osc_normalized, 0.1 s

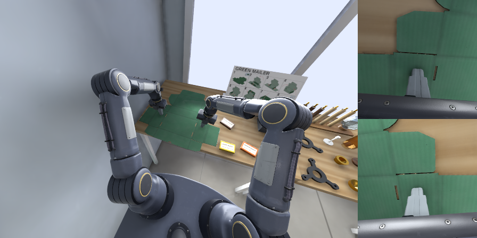R 523 24 795, 0 12 -99, -4 -99 -12, 0. L 534 327 795, 0 -11 -99, -3 -99 11, 0. Base. Camera 42 25 1447, 58 20 -79, 32 -95 0

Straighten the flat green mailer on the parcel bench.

[0.027, -0.004, 0.000, 0.001, 0.003, 0.012, 1.00, 0.008, -0.005, 0.000, -0.003, 0.000, 0.018, 1.00, 0.000, 0.000, 0.000]
